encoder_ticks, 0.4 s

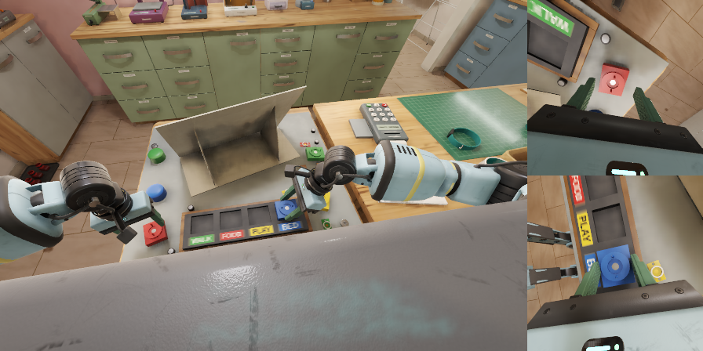R joints 66 51 -81 116 -103 56 -31, 363 -123 62, 0 50 -86, 100 1 0, 54. L joints 64 60 -72 123 -113 87 -102, 352 269 85, 1 -1 -100, -29 96 -1, 69. Torso joints 502. Base. Head -9 54. Camera 106 -11 597, 58 -9 -81, -16 -99 0
2797,2626,1130,3366,874,2688,1699,54,2781,2728,1229,3449,761,3038,887,69,502,0,0,2048,1945,2663

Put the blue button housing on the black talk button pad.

2787,2621,1126,3355,866,2678,1691,44,2781,2728,1229,3449,761,3037,887,69,502,0,0,2048,1946,2663
